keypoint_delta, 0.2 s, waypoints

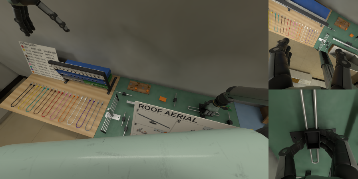R 589 813 287, 0 100 0, -24 0 -97, 35, tips 0 -28 144, 23 25 146, 0 25 146, -23 25 147. L -365 225 434, 0 100 0, 100 0 7, 126, tips 0 76 145, 23 -74 147, 0 -74 147, -23 -74 147. Base. Camera 845, 0 85 52, 100 0 0

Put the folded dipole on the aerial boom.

R500488500496501485504501516t500536483i500481494m500482494r500481493 L500500500 B500500500
